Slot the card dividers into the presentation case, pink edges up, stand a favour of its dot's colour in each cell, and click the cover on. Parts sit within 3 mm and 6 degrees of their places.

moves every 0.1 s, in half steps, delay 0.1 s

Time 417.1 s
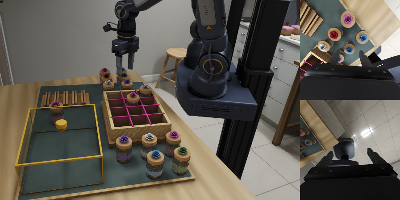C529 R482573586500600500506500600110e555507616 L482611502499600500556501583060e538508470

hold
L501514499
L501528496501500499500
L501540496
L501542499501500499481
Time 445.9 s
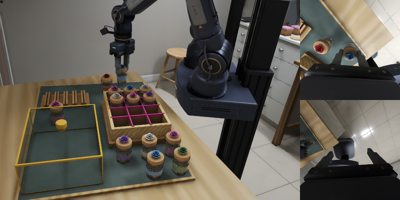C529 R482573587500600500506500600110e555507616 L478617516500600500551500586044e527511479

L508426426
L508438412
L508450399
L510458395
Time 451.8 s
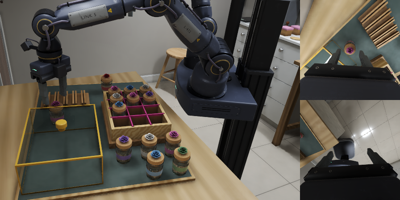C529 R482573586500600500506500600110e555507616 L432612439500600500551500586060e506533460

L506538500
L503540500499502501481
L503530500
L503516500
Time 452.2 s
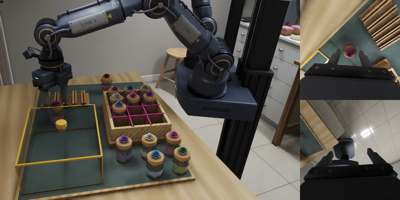C529 R482573586500600500506500600110e555507616 L433619439500600500551500586060e505535460

hold
L501500501
L501498501500500500460
L501498501500500500490
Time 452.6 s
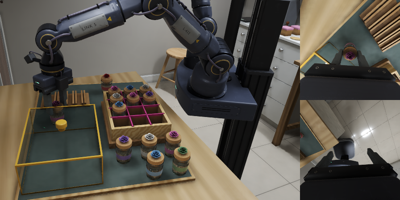C529 R482573586500600500506500600110e555507616 L433621439500600499552501586045e504535459

L501494501500500500490
L501480501500500500490
L503456500
L506424500
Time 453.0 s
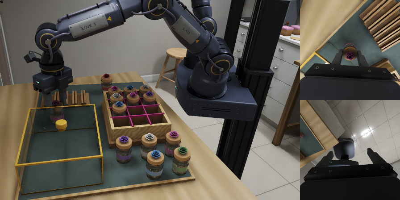C529 R482573586500600500506500600110e555507616 L433620439500600500552500586044e505535459

L513398498
L536394493
L563408485
L588432475
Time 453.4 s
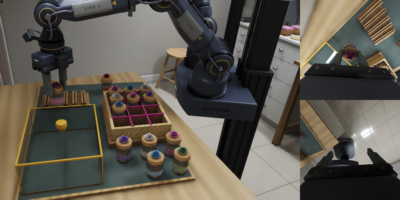C529 R482573586500600500506500600110e555507616 L436602438500600499552501586044e511528460

L601454470
L610472466
L615484467
L615494467
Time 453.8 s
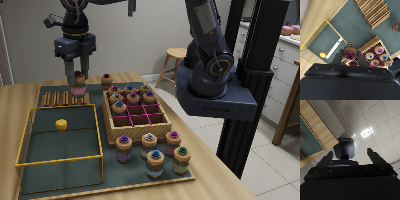C529 R482573586500600500506500600110e555507616 L456591432499600499552501586044e529516458

L610498468
L601508470
L587518477
L556536486
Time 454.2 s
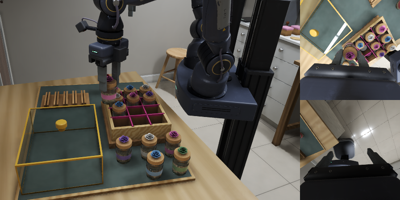C529 R482573586500600500506500600110e555507616 L479592425499600500552501586044e547510458

L528548493
L508546500
L503534500
L501518501
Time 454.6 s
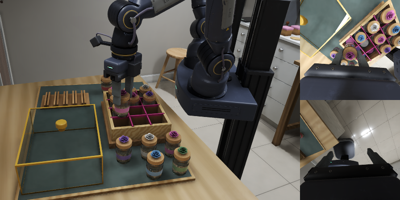C529 R482573586500600500506500600110e555507616 L486601423500600500552500586044e549509457

L501506501
hold
hold
hold
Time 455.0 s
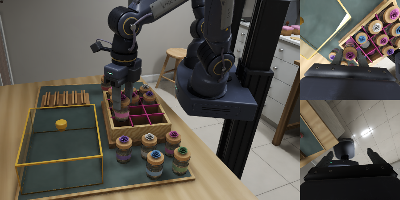C529 R482573586500600500506500600110e555507616 L486604423500600500552500586044e548510457

L503512500
L503528500
L504546501
L503554500
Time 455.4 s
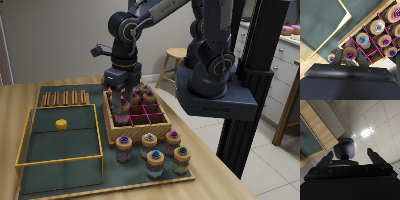C529 R482573586500600500506500600110e555507616 L487608422500600500552500586044e547510456

L503546500501500501500
L501530501501500501516
L503512503500500500500
L503502503
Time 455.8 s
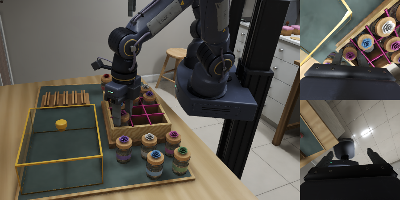C529 R482573586500600500506500600110e555507616 L487617422499600500552500586044e542512455

hold
hold
hold
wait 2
L501480501
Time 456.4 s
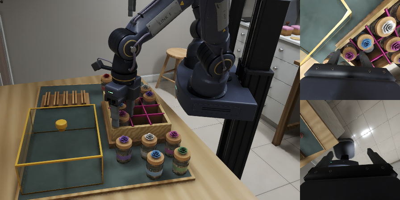C529 R482573586500600500506500600110e555507616 L487617423500600500552500586060e542512455

L501460499
L502436489
L506426476
L509444449
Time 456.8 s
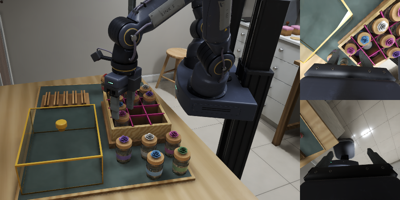C529 R482573586500600500506500600110e555507616 L487607421500600500552500586060e545511456

L512476424500498500500
L513504412
L512514416
L510524439
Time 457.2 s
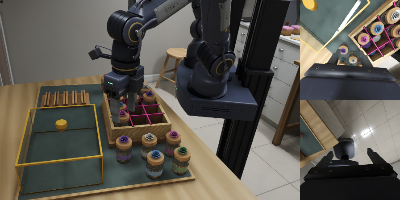C529 R482573586500600500506500600110e555507616 L489603405500600500551500586060e544512453

L507528469
L504530490
L501526499
L503518503
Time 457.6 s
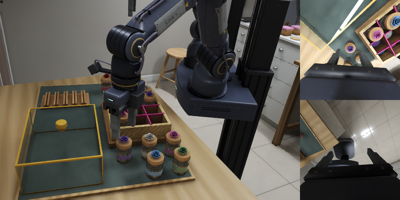C529 R482573586500600500506500600110e555507616 L490610399500600500551500586060e539516449

L501508501
hold
hold
hold
L506512503
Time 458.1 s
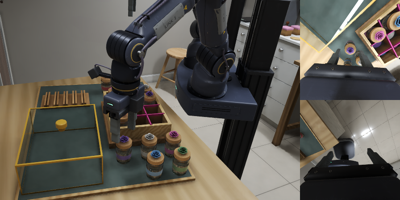C529 R482573586500600500506500600110e555507616 L489612399500600500551500586060e538517449

L507528504
L506540503
L501540501500500500481
L501530501e481510497
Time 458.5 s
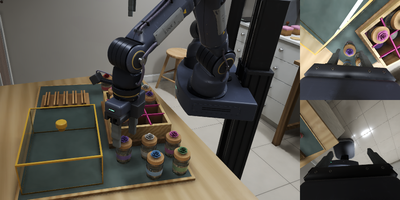C529 R482573586500600500506500600110e555507616 L490617399500600500551500586060e537518448

L501516501
hold
hold
L504498501500500500460
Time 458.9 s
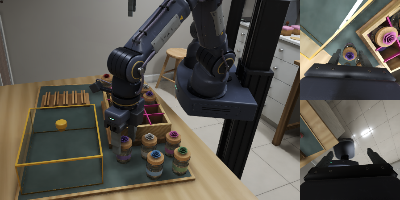C529 R482573586500600500506500600110e555507616 L490622399500600500551500586051e534519447

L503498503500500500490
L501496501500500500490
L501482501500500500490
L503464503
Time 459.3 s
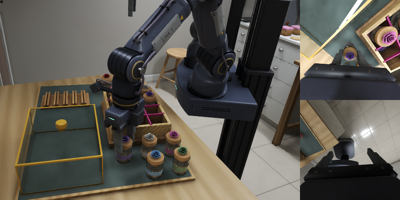C529 R482573586500600500506500600110e555507616 L490621399500600500551500586044e534519447

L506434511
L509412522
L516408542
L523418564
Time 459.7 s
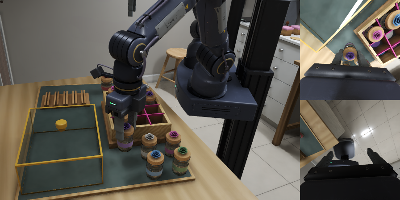C529 R482573586500600500506500600110e555507616 L491610401500600500551500586044e540515451

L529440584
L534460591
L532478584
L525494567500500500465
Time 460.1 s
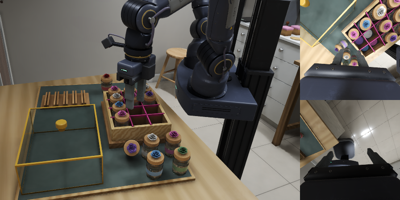C529 R482573586500600500506500600110e555507616 L496596416500600500551500586035e556508459

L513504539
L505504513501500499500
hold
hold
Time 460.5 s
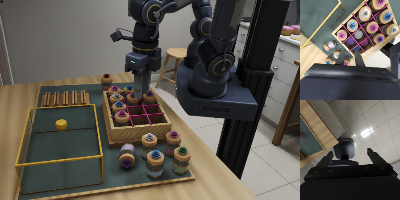C529 R482573586500600500506500600110e554507616 L500596425500600500551500586022e562506461

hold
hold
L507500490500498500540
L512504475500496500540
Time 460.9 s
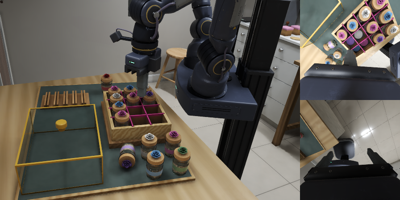C529 R482573586500600500506500600110e555507616 L500596425500600500551500586000e562506460

L519512452500494500540
L525522431499492501540
L531528419499490501540
L529532424500488500530
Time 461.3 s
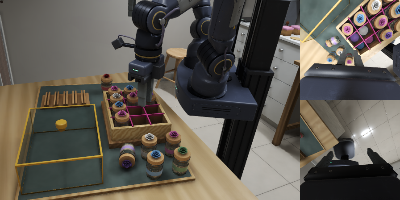C529 R482573586500600500506500600110e555507616 L503599416500600500547500588030e559507459

L522540444500492500500
L513544468499496501500
L505536488
L504524498
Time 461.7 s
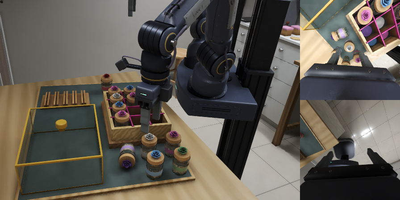C529 R482573586500600500506500600110e555507616 L507608403500600500542500591060e551510455

L503512503
L501506501
hold
hold
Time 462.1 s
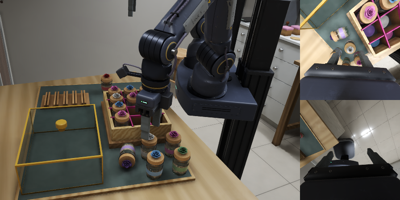C529 R482573586500600500506500600110e555507616 L507611403500600500542500591060e549511454

hold
L503512503
L502528504
L503540503501500499500
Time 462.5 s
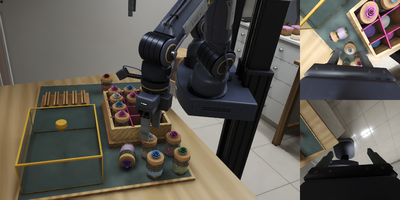C529 R482573586500600500506500600110e555507616 L507613403500600500542500591060e549511454

L501542501501500499481
L503530500
L501516501
L503504503
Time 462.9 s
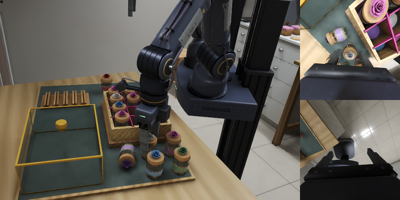C529 R482573586500600500506500600110e555507616 L507621403500600501542499591060e544513451

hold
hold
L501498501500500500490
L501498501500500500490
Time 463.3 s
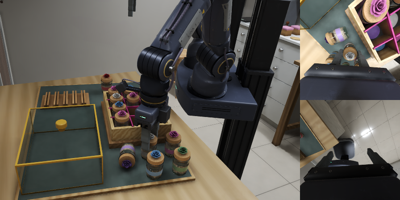C529 R482573586500600500506500600110e555507616 L507621403500600500542499591045e544513451

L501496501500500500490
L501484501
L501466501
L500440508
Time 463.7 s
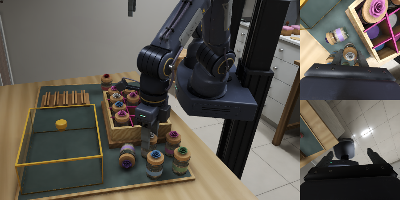C529 R482573586500600500506500600110e555507616 L507620403501600500542499591044e544513452

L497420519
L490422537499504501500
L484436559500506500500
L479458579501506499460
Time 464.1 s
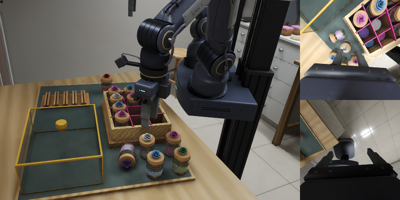C529 R482573586500600500506500600110e555507616 L505605409500600500543500590035e553509457

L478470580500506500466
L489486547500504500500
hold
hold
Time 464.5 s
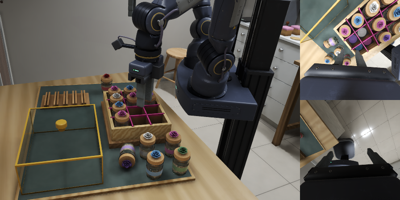C529 R482573586500600500506500600110e554507616 L502600421500600500546500589034e560507460

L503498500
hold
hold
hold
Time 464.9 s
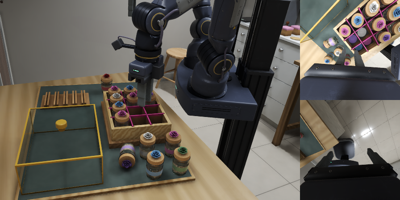C529 R482573586500600500506500600110e555507616 L502600421500600500546500589019e560507460

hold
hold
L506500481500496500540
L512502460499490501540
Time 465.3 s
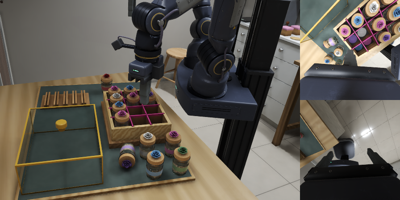C529 R482573586500600500506500600110e555507616 L502600421500600500546500589000e560507460

L518506433499482501540
L522514420500478500540
L517530437500482500540
L513542465
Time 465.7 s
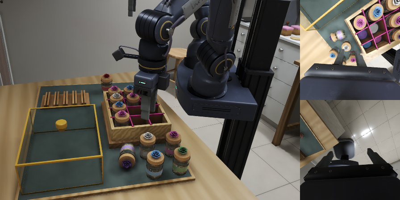C529 R482573586500600500506500600110e555507616 L505602406500600500534500594042e555508458

L507542490
L504536498
L501522501
L501510501500498500500
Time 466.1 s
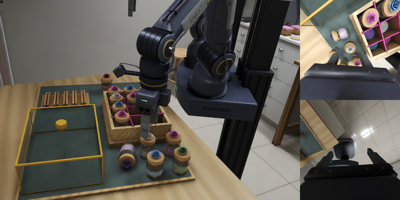C529 R482573586500600500506500600110e555507616 L506611404500600500533500595060e549510455

hold
hold
hold
L502512504
L502528504
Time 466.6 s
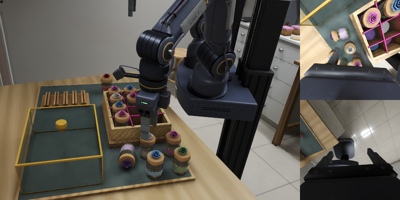C529 R482573586500600500506500600110e555507616 L506612404500600500532500595060e548511454

L502540504
L501540501499500501481
L501530501
L503516503
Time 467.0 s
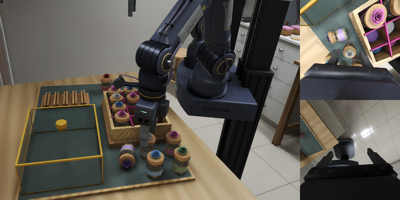C529 R482573586500600500506500600110e555507616 L506619404500600500532500595060e545512452

hold
hold
hold
L503502503501500499490
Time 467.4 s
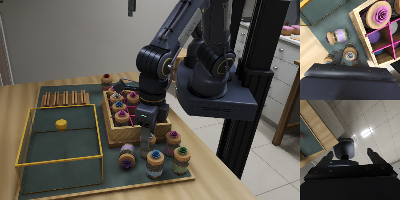C529 R482573586500600500506500600110e555507616 L506621404499600499532501595045e544513452

L503502503501500499490
L503502503500500500490
hold
L503494503
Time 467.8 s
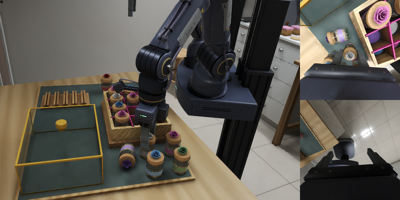C529 R482573586500600500506500600110e555507616 L506621404500600499532501595044e544513452

L503480503
L500454506500502500500
L498426514
L493414531500506500500
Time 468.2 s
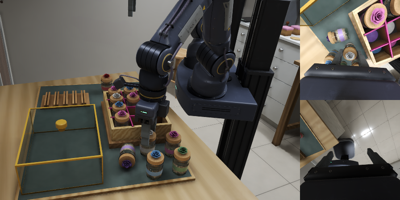C529 R482573586500600500506500600110e555507616 L506617405500600500532500595044e547512453

L489416550500510500500
L483432569500512500500
L478454586501514499500
L474472596503516500500
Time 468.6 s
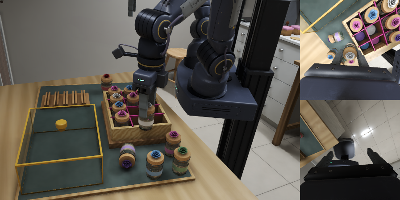C529 R482573586500600500506500600110e555507616 L503600414500600499538501593044e558507459

L476482594501516501500
L480488584500514500500
L485494570500512500500
L489506544500508500500
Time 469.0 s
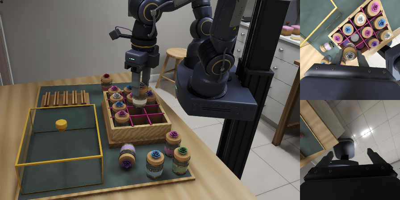C529 R482573586500600500506500600110e555507616 L498596433500600500548501588044e565506461

L495524523501504501500
L499532507
L501530501
L503520500500500500500
